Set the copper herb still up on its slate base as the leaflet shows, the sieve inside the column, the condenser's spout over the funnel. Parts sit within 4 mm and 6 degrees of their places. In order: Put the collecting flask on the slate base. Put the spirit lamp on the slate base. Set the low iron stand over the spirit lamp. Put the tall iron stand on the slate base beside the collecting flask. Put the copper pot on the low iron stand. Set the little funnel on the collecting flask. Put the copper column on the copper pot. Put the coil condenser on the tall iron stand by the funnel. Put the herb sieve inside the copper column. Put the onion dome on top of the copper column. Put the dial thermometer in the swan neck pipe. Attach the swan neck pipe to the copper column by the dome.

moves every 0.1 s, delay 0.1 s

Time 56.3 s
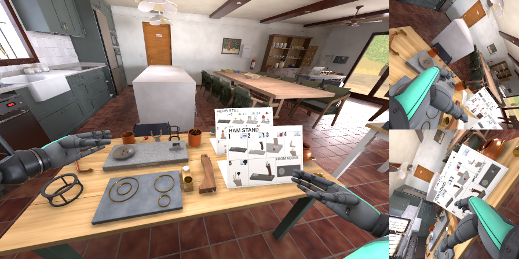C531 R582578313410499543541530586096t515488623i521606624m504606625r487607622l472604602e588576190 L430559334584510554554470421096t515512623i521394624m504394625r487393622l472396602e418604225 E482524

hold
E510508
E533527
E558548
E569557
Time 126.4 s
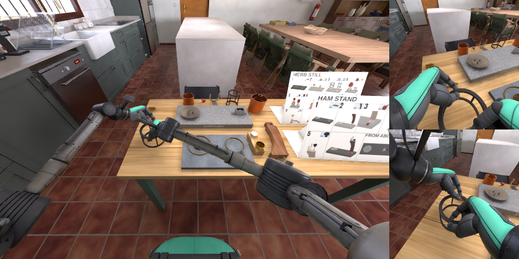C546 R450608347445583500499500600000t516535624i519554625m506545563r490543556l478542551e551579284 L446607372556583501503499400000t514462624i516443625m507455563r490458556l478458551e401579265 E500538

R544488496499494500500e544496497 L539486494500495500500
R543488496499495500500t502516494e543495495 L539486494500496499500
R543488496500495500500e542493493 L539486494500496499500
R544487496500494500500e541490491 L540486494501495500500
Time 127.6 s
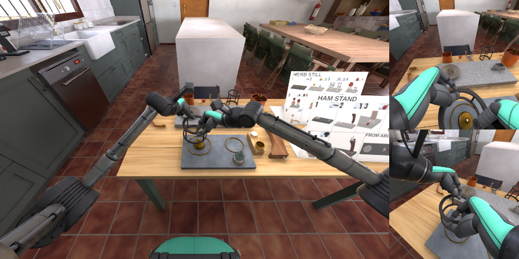C546 R504595342446583488477500597000t517535624i519553625m506545563r490543556l478542551e600567271 L495593366555583513524499403000t515462624i516443625m507455563r490457556l478458551e422585274 E500538

R507515499 L505515498500498500500
R502508500
L500501500
hold
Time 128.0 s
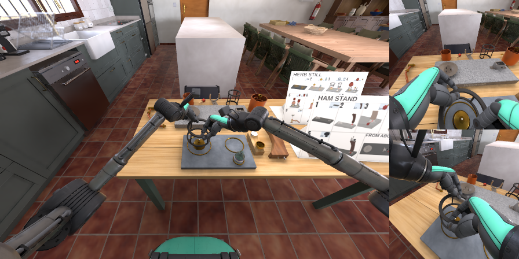C546 R508600341446583486475500597000t517535624i519553625m506545563r490543556l478542551e604567268 L497598365554583514527499404000t515462624i516444625m507455563r490457556l478458551e426587272 E500538

hold
R499508500499499499500 L499508500499500499500
R499516500497499498500 L499517500498500498500
R499520500497500497500t503517494i500485493 L499523500498499497500
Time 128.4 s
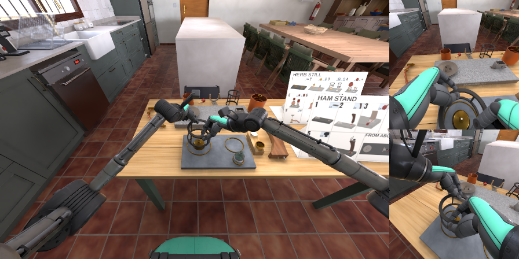C546 R508602342447584485474501597000t517535624i519554625m506545563r490543556l478542551e603567268 L497601366555583513527498404000t515462624i516444625m507455563r490457556l478458551e426587272 E500538

R500518500498500497500 L499521500498499497500
R500515499498499498500 L499518499498500498500
R500511499 L500512499499500499500
R500506499499500499500 L500507499499500499500
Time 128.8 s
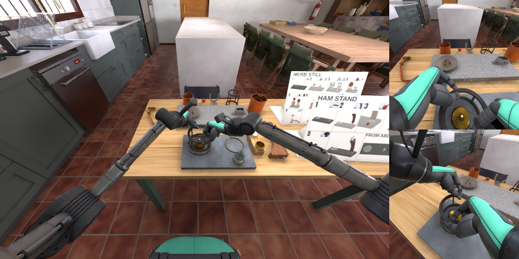C546 R508609341450585482473505596000t517535624i516554625m506545563r490543556l478542551e601569269 L497609366558581512527495404000t515462624i516444625m507455563r490457556l478458551e426590269 E500538

hold
R500499500i503486494
hold
hold
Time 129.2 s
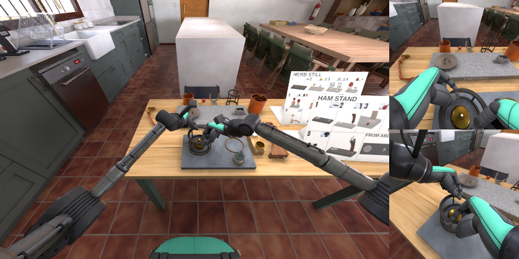C546 R508611341451585481474506596000t517535624i517554625m506545563r490543556l478542551e601570269 L497611365558581511527494404000t515462624i516443625m507455563r490457556l478458551e426590269 E500538

R500501500 L499500500
R499503500500500501500 L499502500500500501500
R499503500 L499503500
R500502500 L500502500
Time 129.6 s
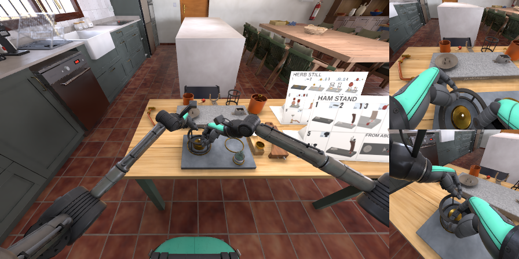C546 R507612341450585481474506596000t517535624i518554625m506545563r490543556l478542551e600570269 L497611366558581511527494404000t515462624i516443625m507455563r490457556l478458551e426590269 E500538

R500502500 L500502500
R500503499 L500503499
R500503499 L500503499e497499500
R500503500 L500502500
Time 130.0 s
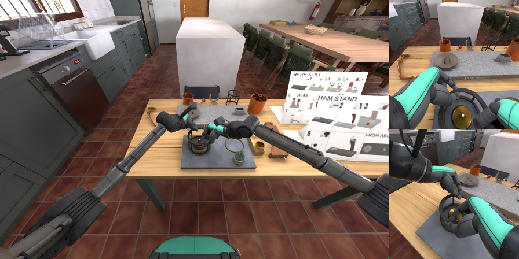C546 R507613341450585481474506596000t517535624i518554625m506545563r490543556l478542551e600571269 L497613366557581511527494404000t515462624i516443625m507455563r490457556l478458551e426590269 E500538

R500503500e501498501 L500502500
L500502500
R500501499 L500502499
R500499500 L500499500
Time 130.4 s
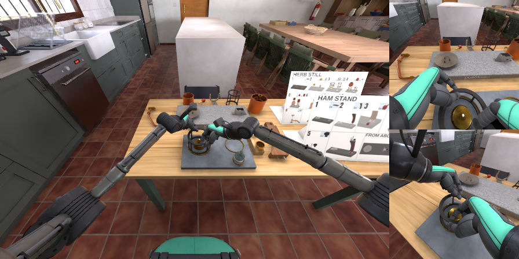C546 R507614342450585481474506596000t518535624i518554625m506545563r490543556l478542551e600570269 L497614366558581511527494404000t515462624i516444625m507455563r490457556l478458551e426590269 E500538

R500499500
Rt501516494
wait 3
Lt503483494i503515495
Rt501507498i500493498 L500500499t501492498i501507498
Rt500499500i500501500 Lt500501500i499500500
R500500499 Li499499499
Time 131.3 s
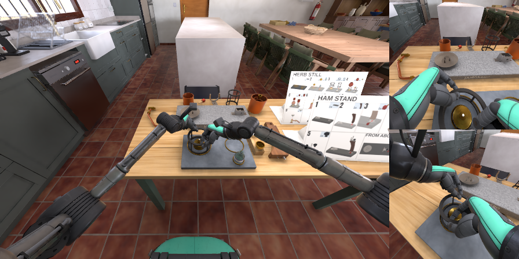C546 R507614342450585481474506596000t517535624i518555626m506545563r490543556l478542551e600570269 L497614366558581511527494404000t515462625i516443626m507455563r490457556l478458551e426590269 E500538

Rt500499500i500501500 Lt500502500
Rt500498500i500502500 Lt500502500i500498500
Rt500497500i500503500 Lt500503500i499497500
Rt499491500i499512499m500499505r500499502l500499501 Lt500509500i499490500m500500502r500501504l500501503
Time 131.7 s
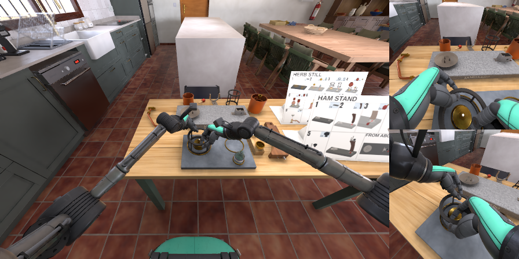C546 R507614341450585481474506596003t517533624i518557626m506545563r490543556l478542551e600570269 L497614366557581511527494404002t515465625i516440625m507455563r490457556l478458551e426590269 E500538

Ri498512500m500498507r500498506l501498505 Lt500510500i499490500m500501507
Rt499495500m500499509r500499505l500498504 Li500493500m500501505r500503504l501502506
Rt499498500i498503500m500500506r500499503l501498506 Li500498500m500501507r500501505
Rm500501504r500498503 Lm499500505r500501505l500500503
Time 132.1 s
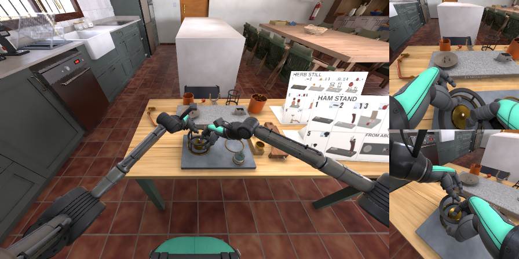C546 R507614341450585481474506596016t516525624i516569626m506543571r490541561l478540555e600570269 L497614366557581511527494404016t515474625i515431625m507456568r490460561l478460556e426590269 E500538

Rm500500502r500498504l501500504 Lm499500505r500500504l500500502
R499495500m500500502r500499503l500500502 L500495500l500500502
R499489500r500500502 L500489500m500500502
R500486500r500501501 L500486500r500500501
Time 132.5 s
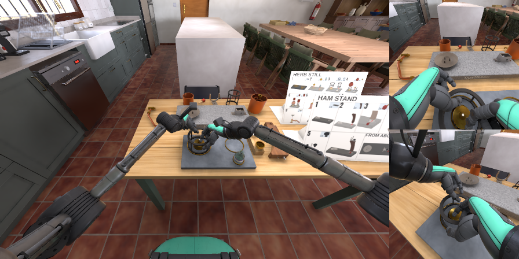C546 R507613341450585481474506596017t515524624i515569625m506543574r490539565l479539559e600570269 L497612366558581511527494404017t515475625i515431625m506457573r490460565l478461559e426590269 E500538

R500487500r500501501 L500487500
R500491500 L500491500
L500496500
hold
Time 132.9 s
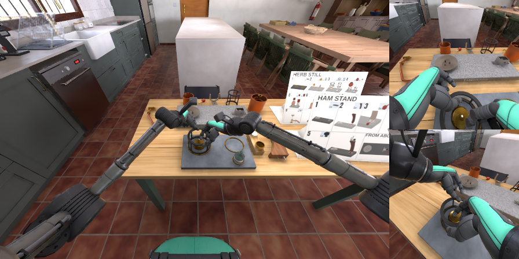C546 R507608341450585481474506596017t515524624i515569625m506543574r490540566l479539559e601569270 L497608366558581511527494404017t515475625i515431625m506457574r490460566l478461559e426589270 E500538

hold
R500499500
Lt500505501i500494502m500500506
Lt500517502i500482502m499494525
Lt500529500i506471500m498470544
Lt500531497i505474498m498446543
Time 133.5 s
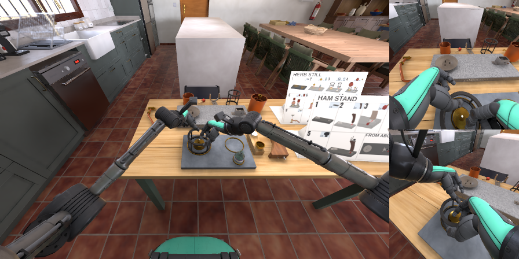C546 R507608342450585481474506596017t515524624i515569625m506543574r490540566l479539559e601569270 L497608366558581511527494404033t515485626i515418628m505455591r490460566l478461559e426589270 E500538

Li504483497m500450525
Li505491498m502464507
Lt501504499m502483500
Lt501503499
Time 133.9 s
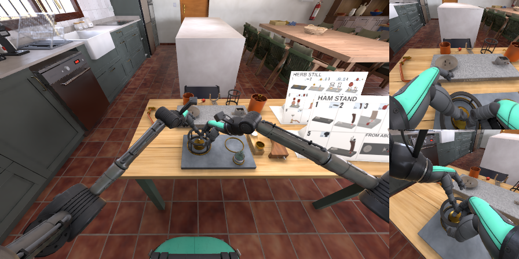C546 R507608342450585481474506596016t515524624i516568625m506543574r490540566l479539559e601568270 L497608366558581511527494404096t514510623i522397625m505398626r490460566l478461559e426589270 E500538

Lt501503499i501498499
Ri499501500 Lt502503499
Lt502503499
Rt499495502i500509502m499500507 Lt502503499
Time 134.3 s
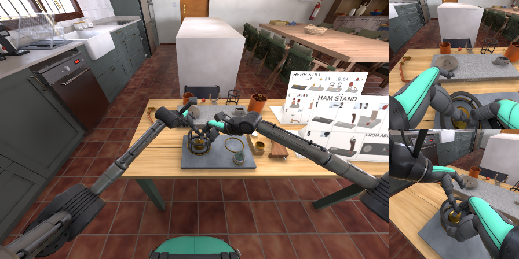C546 R507608342450585481474506596016t515524624i515568625m506543574r490540566l479539559e601568270 L497608366557581511527494404096t514511623i524398625m506393625r490460566l478461559e426589270 E500538

Rt499483502i501520502m498508527
Rt500471500i504528501m497535546 Lt503503499
Rt500470497i507531498m499557542 Lt505504499
R499499501501500500500i505524497m500553522
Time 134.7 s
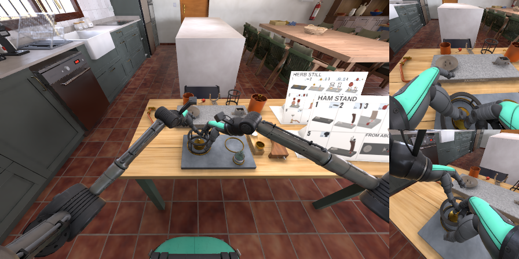C546 R508609341450585481474506596054t515503626i516583628m503561613r490540566l479539559e601568269 L497608366557581511527494404095t514506624i524399626m506393625r490460566l478461559e426589270 E500538

Rt500490498i505521496m503530504 Lt504510497
Ri504520494m502513499 Lt503511497
Ri505522494 Lt503512497
Ri506522493
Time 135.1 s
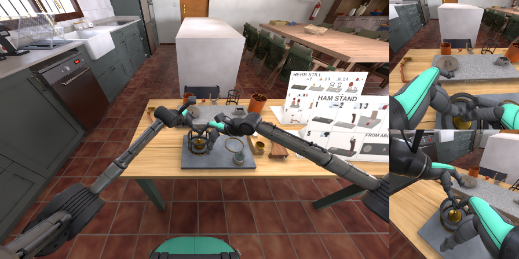C546 R508609341451585482474506596096t515488623i519594627m506605625r490540566l479539559e601569269 L496607367557581511527494404089t515500625i524399626m506393625r490460566l478461559e425589270 E500538

Ri507521493 Lt505514497
Ri508521492 L504502496500500500500t502515497
Ri509519492 Lt503516497
Ri510518491 Lt502516497
Ri510518491
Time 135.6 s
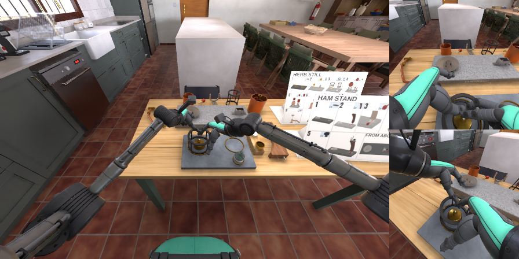C546 R508610341451585481475507597096t515488623i522604625m506606625r490540566l479539559e602569269 L496607367557581512527494404085t516496625i524399626m506393625r490460566l478461559e425589271 E500538

Ri511517491 Lt503517497
R498492504t500501500i510515492m500499500 L504501496t504518497
R508483509502502501500i510514492 L501489496500499500500
R520473515502505500500 L495476496500498501500
R530466520502507499500i506515492 L479474497500498502500
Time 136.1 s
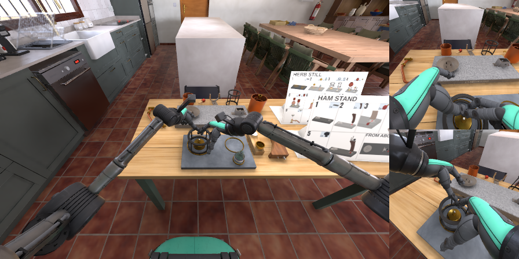C546 R510608342451585482476507597096t515489623i527605625m506606625r490540566l479539559e602568269 L496604367558581512527494404084t519495625i524398626m506393625r490460566l478461559e425588271 E500538

R536466520502507498500i497500500 L461478500500497502500t497507499
R538465520502508498500i493492504 L450489501500497501500t496502501
R538465520501508498500i493491504 L446498500500497501500e468495487
R538465520501509498500i496495502 L446503500500497502500e468494485
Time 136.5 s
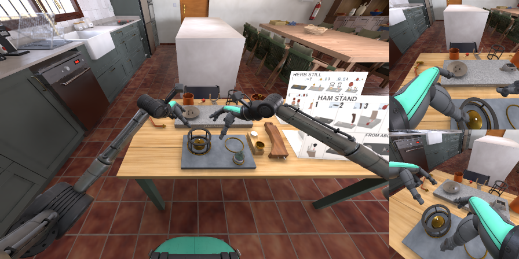C546 R524593351451586490487504599096t515489623i528611622m506606625r490540566l479539559e607561268 L482596366555582514531495405096t517513623i524398626m506393625r490460566l478461559e417586269 E500538

R539465520501509498500i498497501 L446503501500497502500t499499500e471493485
R539466520501509498500 L446503501499497501500
R538465521501508498500 L446503500499497501500
R538465521501508498500 L446503501500497502500
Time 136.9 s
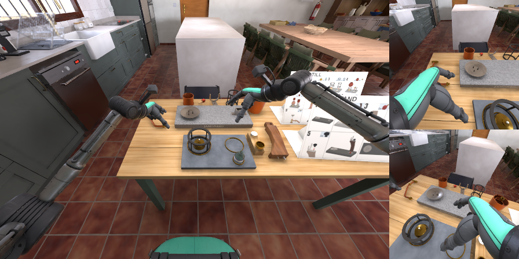C546 R541579360452588498500503600096t515489623i524605624m506606625r490540566l479539559e611554267 L458597366553583516536495407096t515513623i524398626m506393625r490460566l478461559e404584263 E500538

R538465520501509497500 L446504501500497502500
R538465520501509497500e500483507 L446504500500497502500
R538466520501509498500 L447503500500497502500
R536468519501508498500 L446503500500497502500
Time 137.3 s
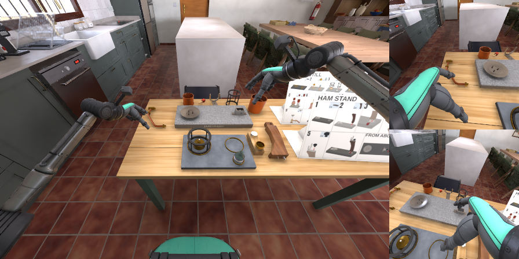C546 R557564369455589505513501599096t515489623i524605625m506606625r490540566l479539559e611548270 L435598366550585518540496408096t515512623i524398626m506393625r490460566l478461559e395580256 E500538

R532470517501507498500 L446503501500497501500
R525476514501506498500 L446504501499497501500
R519483510500505499500 L446503501500497502500
R510491505500503499500 L446503500500497502500
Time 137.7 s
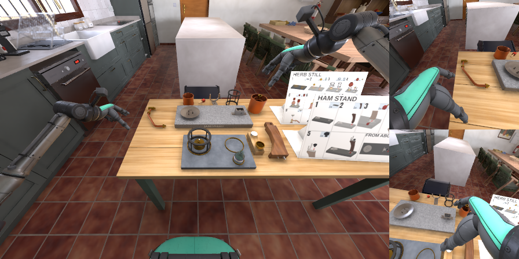C546 R571551376458590510523500597096t515489623i524605625m506606625r490540566l479539559e609543273 L412600366548585520544497410096t515512623i524398626m506393625r490460566l478461559e389576251 E500538

R503496502 L446503500500497502500
R500499500 L447503500500497502500
L447503501500497502500
L450503501500497502500
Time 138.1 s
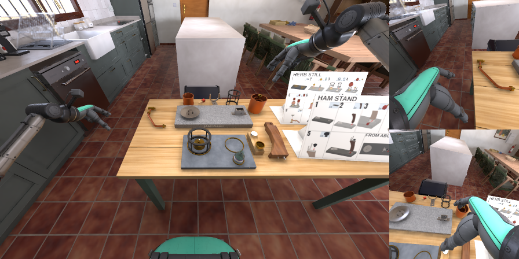C546 R573549378459590511526500597096t515489623i524605625m506606625r490540566l479539559e608542275 L389601366545587522547498412096t515512623i524398626m506393625r490460566l478461559e385572250 E500538

L454502501500497502500
L464502500
L474501500500498501500
L486500500
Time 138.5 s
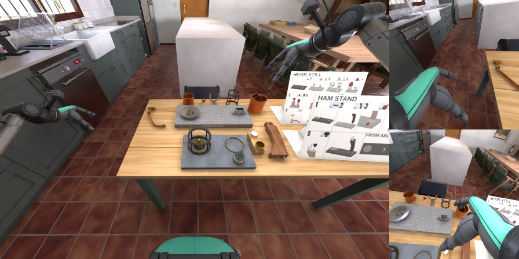C546 R574549378459591511526500597096t515489623i524605625m506606625r490540566l479539559e608542274 L370602367543587523550499413096t515512623i524398626m506393625r490460566l478461559e385569253 E500538

hold
hold
hold
hold
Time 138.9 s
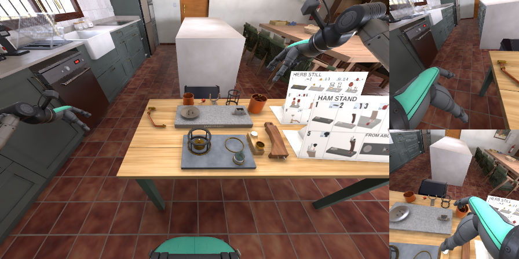C546 R573549378459591511526500597096t515489623i524605625m506606625r490540566l479539559e608542274 L366602367542587524551499414096t515512623i524398626m506393625r490460566l478461559e385568253 E500538

hold
B501497498
B506489492
L501499500 B512477483
B517465474
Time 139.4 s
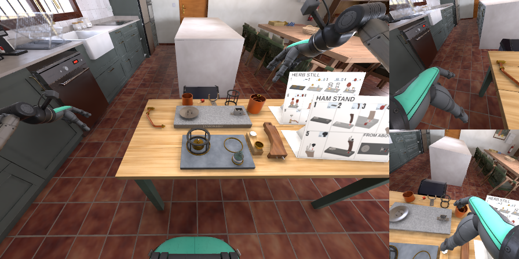C545 R574548378459591511526499597096t515489623i524605625m506606625r490540566l479539559e610542275 L367603367542587524551499414096t515512623i524398626m506393625r490460566l478461559e386569254 E500538

B521455467
B524448462
B526444459
B526443459
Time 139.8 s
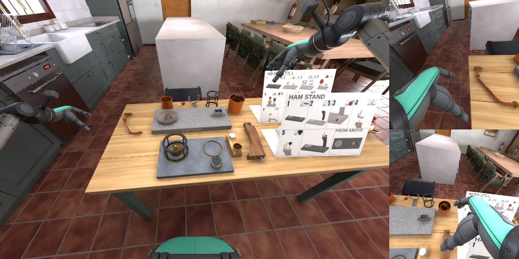C546 R574549378459591511526500597096t515489623i524605625m506606625r490540566l479539559e609542274 L366603366542587524551499414096t515512623i524398625m506393625r490460566l478461559e385568253 E500538

B525446461
B522452465
B519460470
B514470478
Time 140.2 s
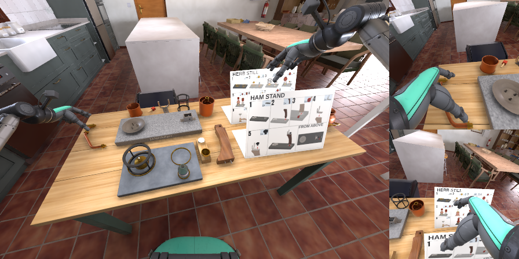C546 R573550378459590511526500597096t515489623i524605625m506606625r490540566l479539559e608542274 L366602366542588524551499414096t515512623i524398625m506393625r490460566l478461559e384568253 E500538

B508483487
B504493494
B506493494
B513486488
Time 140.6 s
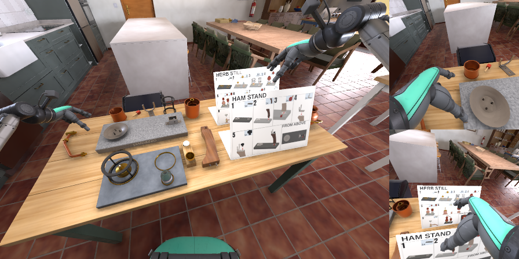C546 R573549378459590511526500597096t515489623i524605625m506606625r490540566l479539559e608542274 L366602366541588524551499414096t515512623i524398625m506393625r490460566l478461559e384568253 E500538

B520478481
B526471475
B530465471
B533461467
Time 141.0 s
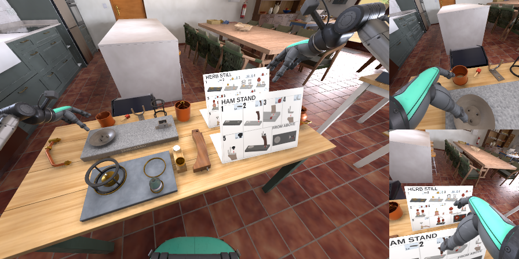C546 R573549378459591511526500597096t515489623i524605625m506606625r490540566l479539559e609542275 L366603366542587524551499414096t515512623i524398625m506393625r490460566l478461559e385569253 E500538

B535459465
B536459464
B534460466
B532463468
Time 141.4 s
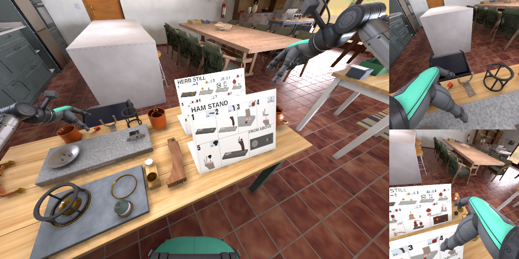C546 R574549378459591511526500597096t515489623i524605625m506606625r490540566l479539559e609542275 L366602367542587524551499414096t515512623i524398625m506393625r490460566l478461559e385568254 E500538

B528467472
B523474477
B517481484
B510489490
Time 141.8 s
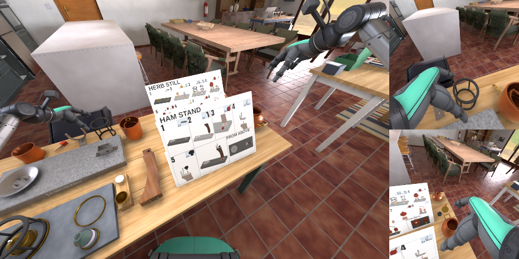C546 R573549378459590511526500597096t515489623i524605625m506606625r490540566l479539559e608542274 L366602366542588524551499414096t515512623i524398625m506393625r490460566l478461559e384568253 E500538

hold
hold
hold
hold
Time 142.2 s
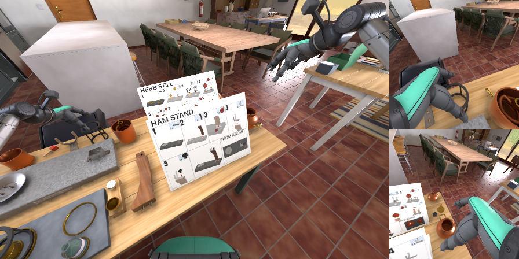C546 R573549378459590511526500597096t515489623i524605625m506606625r490540566l479539559e608542274 L366602367542588524551499414096t515512623i524397625m506393625r490460566l478461559e384568253 E500538

hold
hold
hold
hold
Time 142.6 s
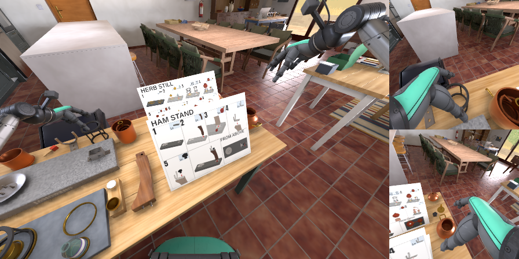C546 R573549378459590511526500597096t515489623i524605625m506606625r490540566l479539559e608542274 L366602366542588524551499414096t515512623i524397625m506393625r490460566l478461559e384568253 E500538

hold
hold
hold
hold
